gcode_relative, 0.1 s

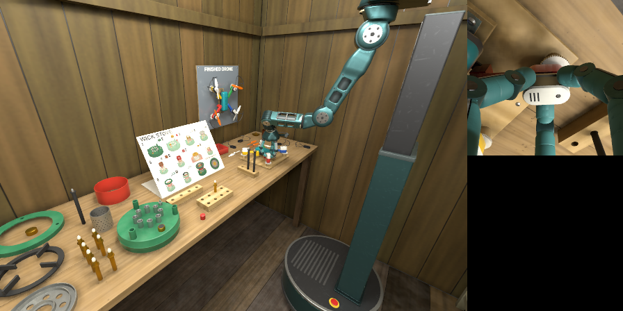R 455 36 862, -1 0 -100, -21 98 1, 26, tips 0 -19 152, 19 11 152, -20 11 152. Base. Camera -126 1042 1352, 60 -70 -40, -76 -65 1

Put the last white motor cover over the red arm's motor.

G91 G1 X0.3 Y0.6 Z-0.6 A0.0 B0.0 C0.0 S10.6
